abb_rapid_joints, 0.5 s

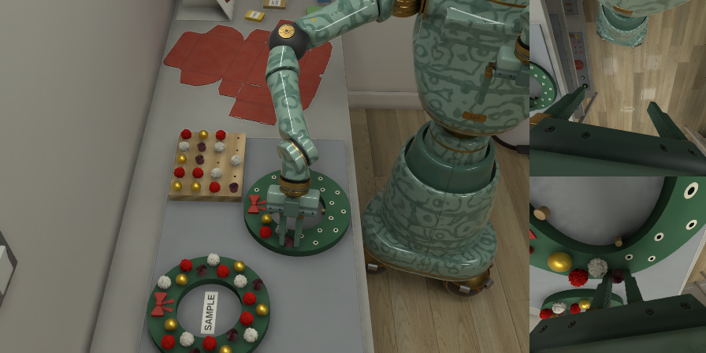R joints 82 54 -88 78 87 -58 38, 638 -370 50, 43 6 -90, -13 99 0, 22. L joints 132 19 -94 118 149 -99 126, 348 29 310, 0 0 -100, 0 100 0, 110. Torso joints 259. Base. Camera 1393 -209 1105, -65 -19 -74, -28 96 0
T_ROB_R: MoveAbsJ [82.0,53.6,-88.4,78.0,87.5,-58.5,38.4], vmax, fine, tool0;
T_ROB_R: g_MoveTo 21.8;
T_ROB_L: MoveAbsJ [131.8,19.2,-93.8,117.9,149.5,-99.5,126.3], vmax, fine, tool0;
T_ROB_L: g_MoveTo 110.0;
Set_torso [259.4];
Set_base [0.0,0.0,0.0];

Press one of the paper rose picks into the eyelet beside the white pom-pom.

T_ROB_R: MoveAbsJ [82.7,53.8,-88.1,78.4,88.4,-60.1,38.6], vmax, fine, tool0;
T_ROB_R: g_MoveTo 16.1;
T_ROB_L: MoveAbsJ [132.0,19.3,-93.7,117.9,149.6,-99.5,126.4], vmax, fine, tool0;
Set_base [0.2,0.0,0.0];
